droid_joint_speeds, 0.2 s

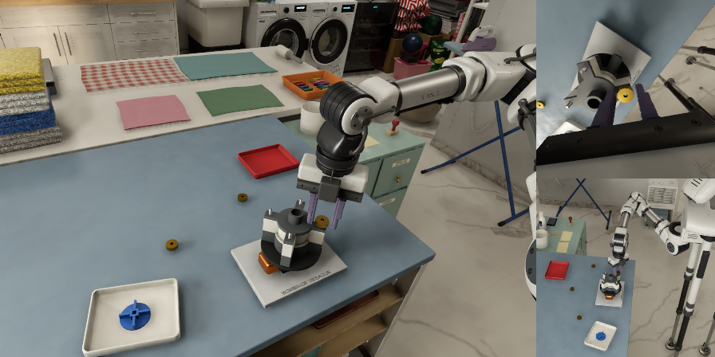R joints 45 108 -82 132 -71 84 131, 552 144 144, -1 0 -100, -68 -73 0, 33. Torso joints 678. Base. Camera 189 476 582, 70 -40 -60, -45 -89 7

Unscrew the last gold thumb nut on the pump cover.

[0.01, 0.14, -0.04, 0.00, 0.08, -0.11, 1.50, 1.00, -0.004, 0.000, 0.000, 0.00]
